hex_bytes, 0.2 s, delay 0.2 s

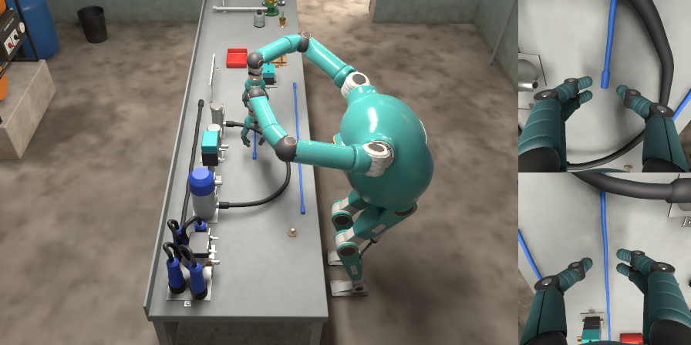R -20 1353 1805, 0 100 1, -100 0 0, 34, tips 0 -26 145, 12 25 146, -12 25 146. L -23 1380 1577, -4 100 -2, 100 4 4, 34, tips 0 26 145, 12 -25 146, -12 -25 147. Base. Camera 2357, 0 70 71, 100 0 0

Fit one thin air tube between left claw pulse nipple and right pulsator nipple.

800800800800800800BA680080080080080080080080080081380989F801804854BA0800800800800800800800800800800800800
